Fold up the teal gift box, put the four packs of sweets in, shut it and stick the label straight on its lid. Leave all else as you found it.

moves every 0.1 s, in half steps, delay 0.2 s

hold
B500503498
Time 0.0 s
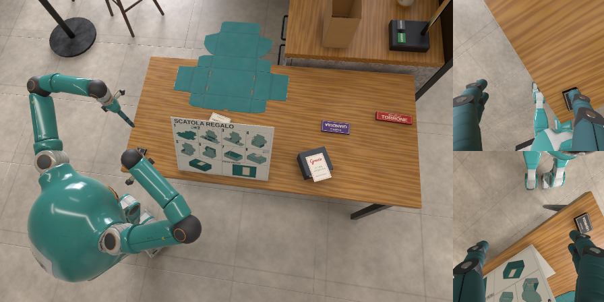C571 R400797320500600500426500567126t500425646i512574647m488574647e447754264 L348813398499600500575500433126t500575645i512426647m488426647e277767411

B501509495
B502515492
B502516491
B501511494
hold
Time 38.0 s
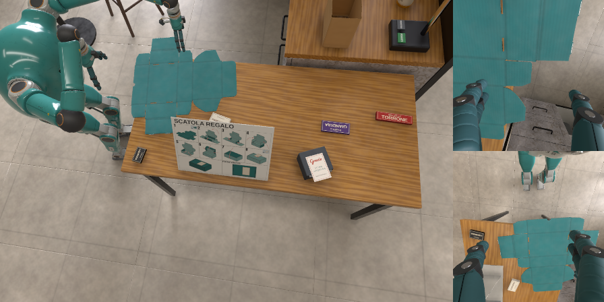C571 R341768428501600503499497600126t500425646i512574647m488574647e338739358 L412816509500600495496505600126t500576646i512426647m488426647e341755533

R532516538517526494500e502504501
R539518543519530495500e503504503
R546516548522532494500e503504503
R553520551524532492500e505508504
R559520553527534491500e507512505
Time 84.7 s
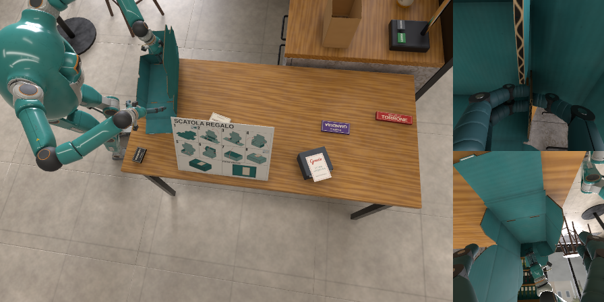C571 R380809408511575566401500516126t500409634i512590637m488589637e312759327 L392833490532595499503500600000t500510628i512495631m488495629e335750548

Ri500503498
R502504501t500499499m500501499
R503522503504500500500
R504542506509500499500e504518501 Li500515488m500510496
R508562507513500499500
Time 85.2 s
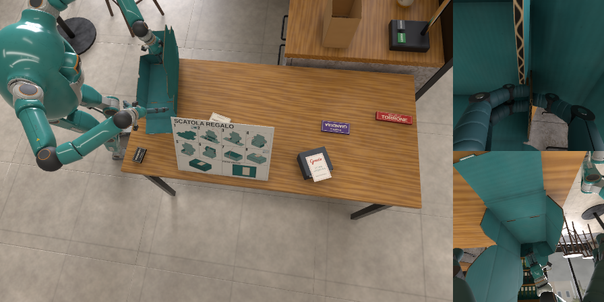C571 R380810408511574566401500516126t500398626i512602629m488601629e312759327 L392833490532595499503500600000t500510628i512495631m488495629e335750548

R512574509514500497500
R515574512514500497500
R522560515512500498500
R529536520509498499500
R530514527506494500500
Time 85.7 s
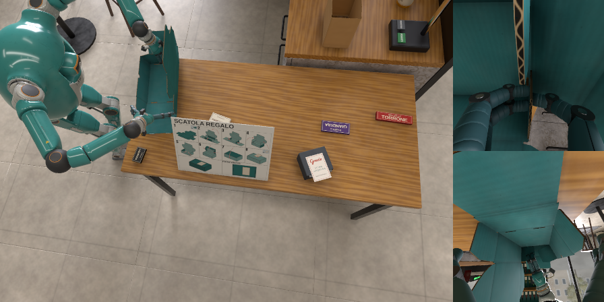C571 R383827411512566574401500516126t500398626i512602628m488601629e314769329 L392833490532595499503500600000t500510628i512495631m488495629e335750548

R521502540507490498500
R508500550510488497500m500501499
R500498554512488498500m500502499
R498498555511490500500
R498502555509492499500
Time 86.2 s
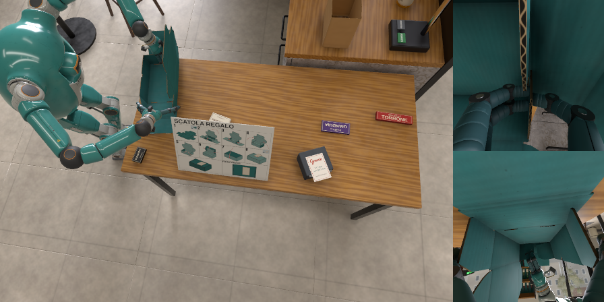C571 R387830420506559580400500507126t500398625i512602628m488601629e321778335 L392833490532595499503500600000t500510628i512495631m488495630e335750548

R495502556506492500500m500499500
R495504550504494500500
R498502538504496500500m500499501
R499502523
Lt500487493i500515487
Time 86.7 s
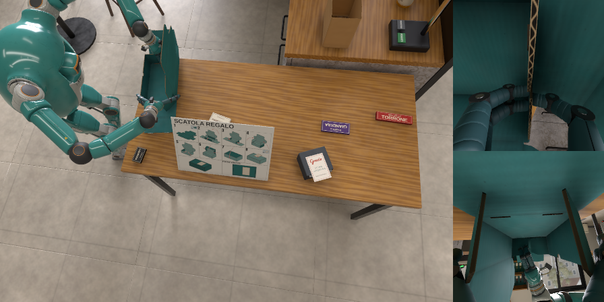C571 R387830433501554584400501500126t500398625i512602628m488602629e326784342 L392834491532595499502500600000t500510628i512495631m488495630e335750548

hold
Rm500496503
Rt500503502i500498501m500495504
R502500501t500505504i500497503m500495504
R504500500499500502500m500498502
R507500498
R508500497t500501501i500498501m500498502
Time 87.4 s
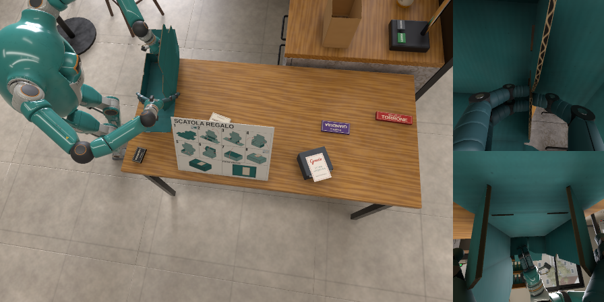C571 R386830435500553585400501499126t500401627i512601630m488602629e327785343 L392834491532595499502500600000t500510629i512495631m488496630e335750548

R506500496m500496503
R507500494500498500500t500501501i500498501m500494505
R507500494
R505500498t500502501i500498501
hold
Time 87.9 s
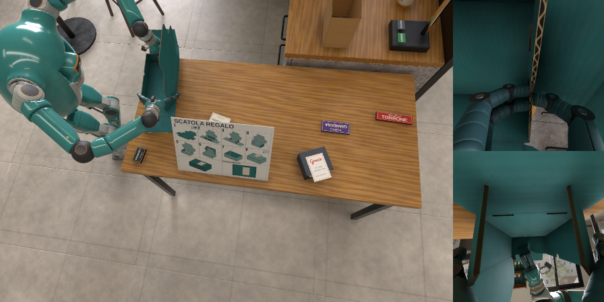C571 R388829434499553585400501498126t500402629i512598632m488601629e328785344 L392834491532595499502500600000t500510629i512495631m488496630e335750548

R503502499t500502501
Ri500499501m500496503 Li500516486m500509496
Rt500501501
Ri500498501
Rt500500501i500498502m500497502
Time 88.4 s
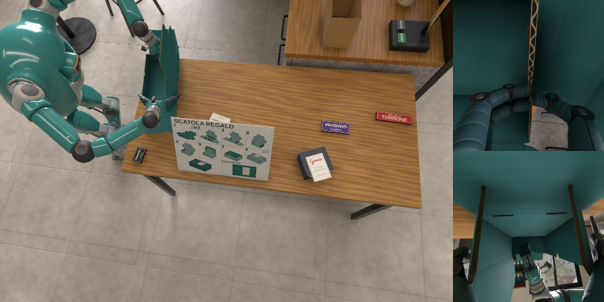C571 R388829433498553585400501498126t500404630i512596633m488600630e328785344 L392834491532595499502500600000t500510629i512495631m488496630e335750548

hold
Ri500498502
hold
R502500501499500502500t500501501i500498501
R503500499 L500506494
R506502485i500498501 L505506481
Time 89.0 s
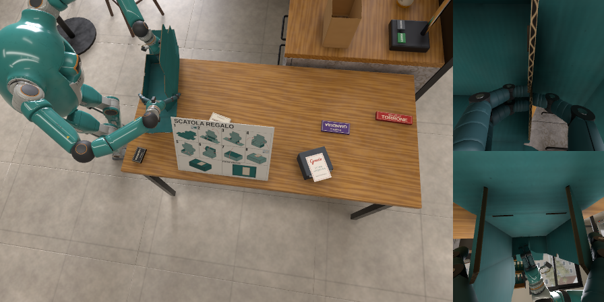C571 R388829433499553585400501498126t500403630i512594635m488599631e328785344 L392834491532595499502500600000t500510629i512495631m488496630e335750548

R512502468t500501501m500497502 L512506464
R518502460 L515506456
R517500464i500498501 L512506458
R509500478t500502501 L507506472
Ri500498501m500498501 L503506488
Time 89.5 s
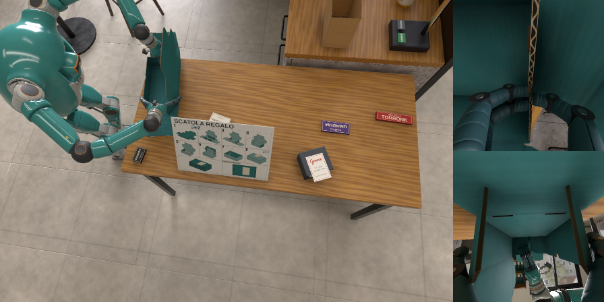C571 R391829427498553585400500498126t500404631i512592636m488598632e327785343 L394834485531595499502500600000t500510629i512495631m488496630e337751543

Rt500504503i500496502m500495503
hold
L500506496
hold
hold
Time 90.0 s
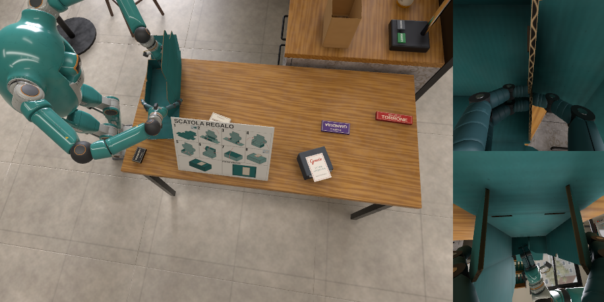C571 R392829424498553585400500498126t500407633i512590637m488595633e327785343 L395834482531595499502500600000t500511629i512495631m488496630e338752540

Lt500490495i500512490m500506497
Rm500498501 Lt500497499i500505497m500502499
Lt500501500i500499500m500499500
Lt500502500i500498500m500498500
Lt500503500i500497500m500496501
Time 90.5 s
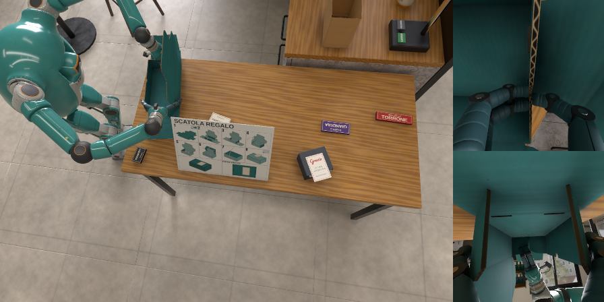C571 R392829424498553585400500497126t500407633i512589637m488594634e327785343 L395834482531595499502500600000t500511629i512495631m488496630e338752540

Rt500502502i500496502m500498501 Lt500504500i500496500m500495500
Lt500512501i500485500m500486501
Rt500502502m500498501 Lt500518500i500479499m500479500
R500502500t500503502i500496502m500498502 Lt500517502i500482499m500482500
Rm500498502 Lt500509500i500487500m500486500
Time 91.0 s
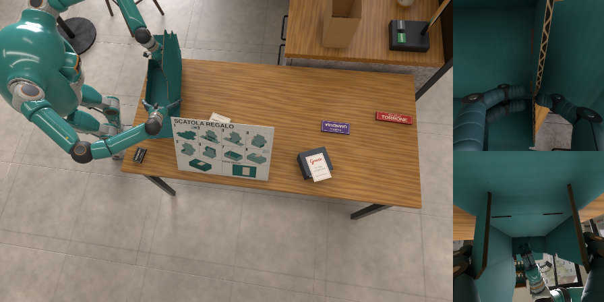C571 R392829425498553585400500498126t500408635i512587638m488592634e327785343 L395835482531595499503500600018t500521630i512485631m488486630e339752540

Ri500496502
Rm500498501
Rt500502501
Rm500498501
hold
hold
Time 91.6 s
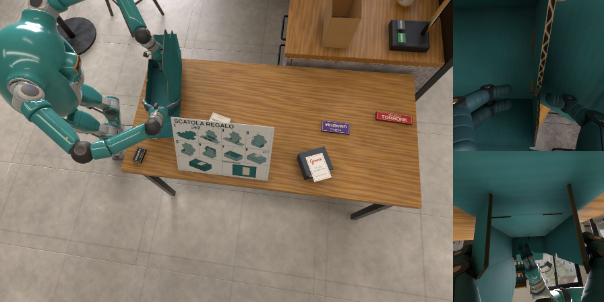C571 R392829425498553585400500498126t500411636i512586638m488591635e327785343 L395835482531595499503500600047t500533630i512469631m488469631e339752540

L500496500
L500476500
L499454502e495468502
L496440505499500504500
L490436509498500510500
L483432517495498517500
L475430525492498525500
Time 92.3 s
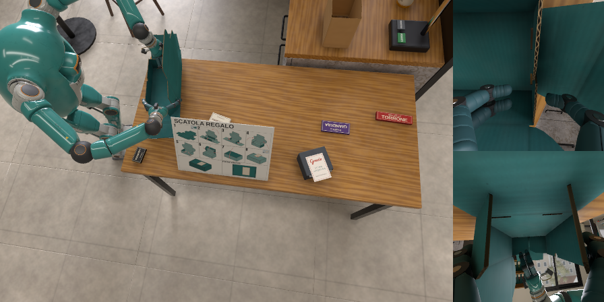C571 R392829424498553585400500498126t500411636i512586638m488591635e327785343 L394824482529596498503501600047t500533630i512469631m488469631e337745542

L471430529489498528500
L472432534487500527500
L475460552472500517500
L482492573454500508500
L483508586445500502500
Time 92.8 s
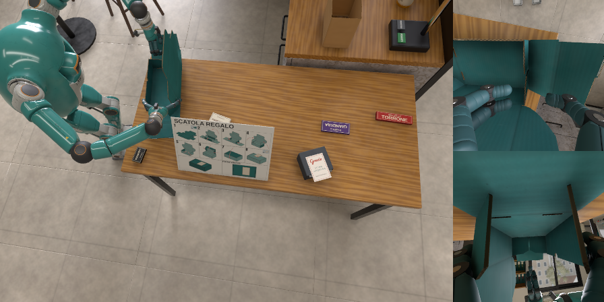C571 R392829424498553585400500498126t500411636i512586638m488591635e327785343 L387807488509599491501509600047t500533630i512468631m488469631e332740549

L483510586444500501500
L484520584445500502500
L487536581446500500500
L491556576449500499500
L492576564455500499500
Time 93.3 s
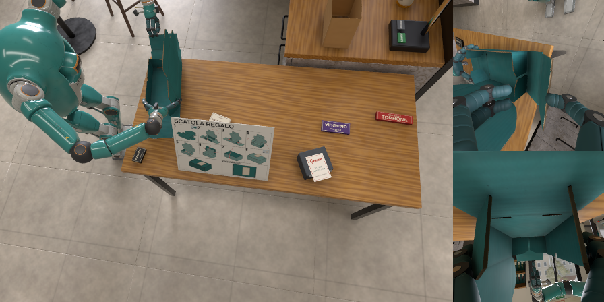C571 R392829425498553585400500498126t500411636i512586638m488590636e327785343 L382808508506584446500554584047t500533630i512468631m488468631e314751576

L495588530470500499500
L497588490487500499500e509550493
L499564448496500500500e519530484
L499532420
L498512424
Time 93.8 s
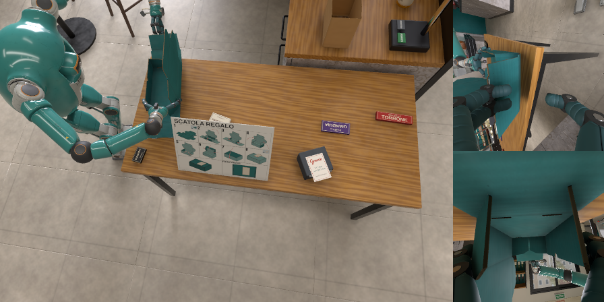C571 R392830425498553585400500498126t500411636i512586638m488590636e327785343 L380829518507561421500579561047t500533630i512468631m488468631e308770581

L498506439
L498500450500500500500
L498496450496500500500i500499500
L499492452494500500500
L499486452
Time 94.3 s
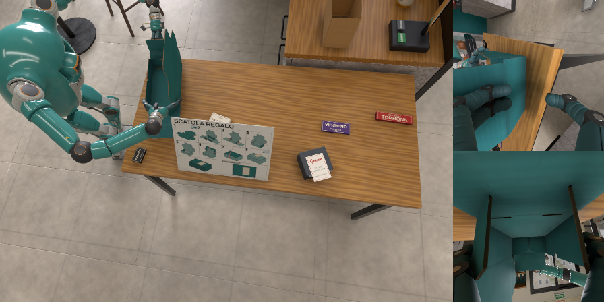C571 R392829425498553585400500498126t500411636i512586638m488590636e327785343 L380831501507561421500579561047t500533630i512468631m488468631e312771577

L499478454
L500474457506500500500
L499476454515500500500
L496480451522500498500
L494488450529500497500i500497502
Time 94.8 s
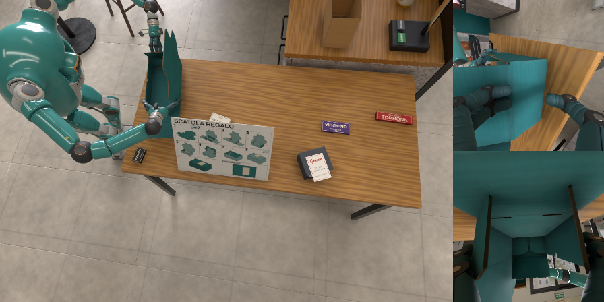C571 R392829424498553585400500498126t500411636i512586638m488590636e327785343 L380827489507560420500580560047t500533630i512469630m488468631e316770574

L492498454535500494500i500495503m500497501
L493508469537500493500
L493512484537500493500i500496503m500499500
L497512492537498493500
L496510494536498491500
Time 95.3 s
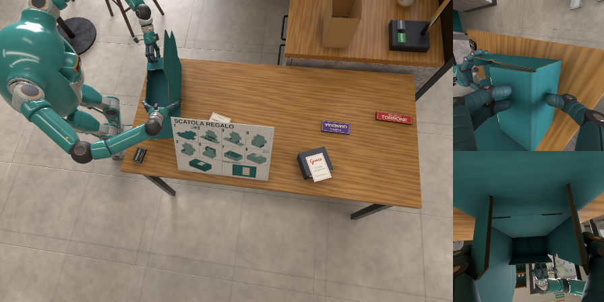C571 R392830424498553585400500498126t500410635i512586638m488591635e327785343 L379824479510578438503562579048t500533630i512468630m488468630e324755566

L496510494536500491500
L498512495535500492500t500500499
L497516497537500493500i500501501
L497518497537500493500
L499518497537500493500i500502500
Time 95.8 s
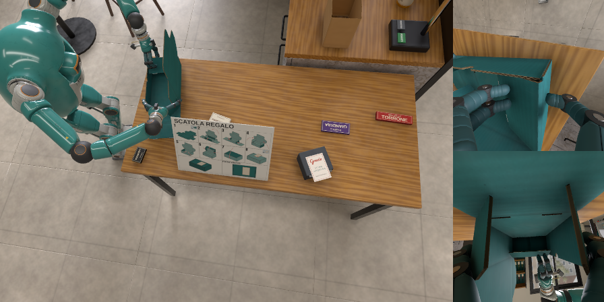C571 R392829424498553585400500498126t500410635i512586638m488591635e327785343 L378828478517594470506529596050t500533629i512465631m488468630e332740550

L499516497535500494500i500503500
L500510500520500497500
hold
Li500502499
Lt500499501
